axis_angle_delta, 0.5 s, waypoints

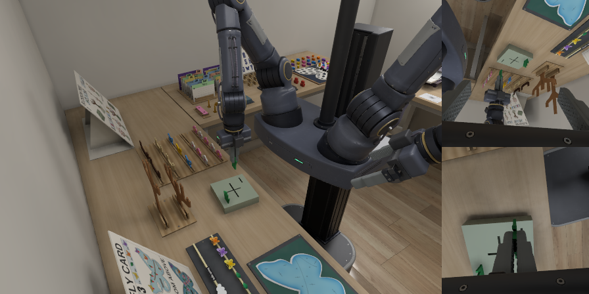R 334 -98 105, 0 0 -100, -98 20 0, 4. L 283 328 313, 18 -66 -73, 97 26 0, 110. Base. Camera 816 547 731, -45 -68 -58, -82 57 -4

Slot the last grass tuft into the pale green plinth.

right position: -0.2 3.4 -2.4; rotation: 0.61 -0.09 -0.79 0.7; gripper: 0.0
left position: 0.0 0.0 0.0
base: 0.0 0.0 0.0
